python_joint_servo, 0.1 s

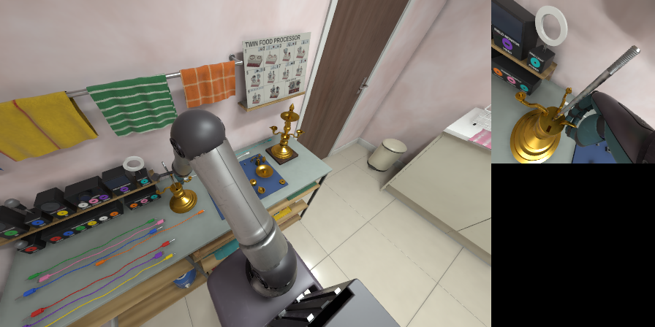R joints -16 38 -3 103 -60 4 76, 600 136 985, 0 8 -100, 100 -1 0, 4, tips 14 36 124, 23 54 125, 6 56 125, -10 43 56, -22 42 51. Torso joints 770. Base. Camera 10 114 1655, 58 -35 -74, -52 -86 0
arm.servo_j([-0.279, 0.662, -0.048, 1.795, -1.053, 0.074, 1.323])
arm.gripper.move(0.004)
arm.move_thumb(0.014, 0.036, 0.124)
arm.move_index(0.023, 0.054, 0.125)
arm.move_middle(0.006, 0.056, 0.125)
arm.move_ring(-0.010, 0.043, 0.056)
arm.move_little(-0.022, 0.042, 0.051)
torso.move(0.770)
base.move(0.000, 0.000, 0.000)

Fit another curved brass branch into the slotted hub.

arm.servo_j([0.086, 0.719, 0.359, 1.747, -1.110, 0.123, 1.003])
arm.gripper.move(0.000)
arm.move_thumb(0.016, 0.045, 0.121)
arm.move_index(0.023, 0.050, 0.124)
arm.move_middle(0.006, 0.052, 0.124)
arm.move_little(-0.022, 0.042, 0.050)
